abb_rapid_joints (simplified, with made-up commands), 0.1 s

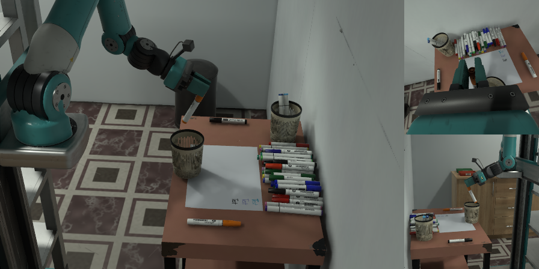R joints -71 45 128 61 -9 77, 573 185 259, 89 -9 -46, -10 -99 0, 16. Torso joints 738. Camera 619 -1067 949, -3 83 -56, 100 5 2
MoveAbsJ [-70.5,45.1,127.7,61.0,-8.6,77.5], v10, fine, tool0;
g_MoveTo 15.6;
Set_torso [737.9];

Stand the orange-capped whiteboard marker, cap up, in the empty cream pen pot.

MoveAbsJ [-72.5,51.4,135.3,74.4,-12.5,93.6], v600, fine, tool0;
g_MoveTo 0.0;
